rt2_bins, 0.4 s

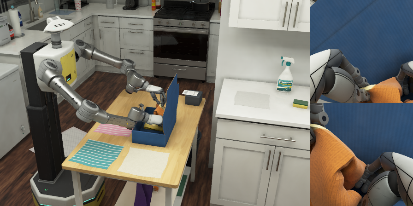R 791 -71 51, 32 52 -79, 95 -17 27, 20, tips 16 32 134, 25 69 135, 7 69 135, -11 69 131. L 759 -5 174, 38 -2 -93, -93 5 -38, 0, tips 17 -40 136, 26 -55 136, 7 -57 137, -11 -51 132. Base. Camera 1158 -2076 1245, -19 87 -45, 98 21 0

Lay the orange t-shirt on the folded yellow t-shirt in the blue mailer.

0 128 118 131 128 128 128 205 128 128 128 128 128 128 128 128 129 128 128 128 128 128 128 128 128 128 255 128 128 128 128 128 128 128 128 128 128 128 128 128 128 128
